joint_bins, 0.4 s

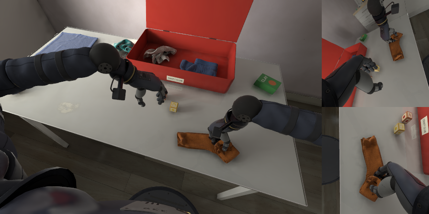R joints 71 43 -95 116 67 -76 26, 385 -147 35, -35 -40 -85, 55 65 -53, 19, tips 15 31 124, 21 64 126, 4 65 125, -13 63 122, -29 65 110. L joints 67 61 -73 127 77 -58 4, 427 135 161, 0 1 -100, -48 88 0, 44, tips 15 -17 124, 21 -77 125, 4 -76 125, -13 -77 121, -28 -79 109. Torso joints 639. Base. Head 15 55. Camera 120 19 600, 55 15 -82, 26 -97 0

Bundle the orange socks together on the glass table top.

129 125 128 126 128 126 127 70 128 129 128 128 127 128 128 128 128 128 131 128 129 130 127 128 128 128 128 128 128 128 117 128 128 128 128 128 128 128 128 128 128 128 128 128 128 128 128 128 128 128 128 128
